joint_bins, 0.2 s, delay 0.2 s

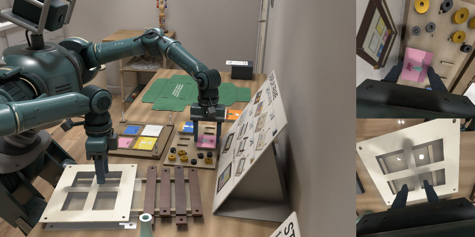R joints 131 73 -124 131 -78 87 -136, 327 -287 72, 0 0 -100, -18 98 0, 41. L joints 106 6 -121 60 -60 74 -45, 569 48 30, 0 0 -100, -100 0 0, 63. Torso joints 257. Base. Camera 660 -1060 588, -16 90 -40, 99 17 0

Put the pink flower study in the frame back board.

128 128 128 128 128 128 128 94 143 134 134 142 132 137 135 118 128 128 128 128
